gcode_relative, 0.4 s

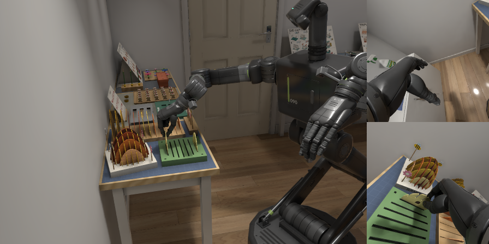R 572 -271 92, 12 -10 -99, 90 -41 15, 0, tips 16 41 124, 16 53 126, 7 45 63, -11 43 56, -22 41 51. L 384 301 230, 0 0 -100, -100 0 0, 96, tips 15 12 123, 21 -106 124, 4 -106 125, -13 -107 122, -28 -104 102. Base. Camera 1027 755 629, -43 -81 -40, -87 49 -5

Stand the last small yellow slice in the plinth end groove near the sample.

T1 G91 G1 X-0.1 Y-0.2 Z-6.0 A-0.2 B-0.4 C0.5 S0.0
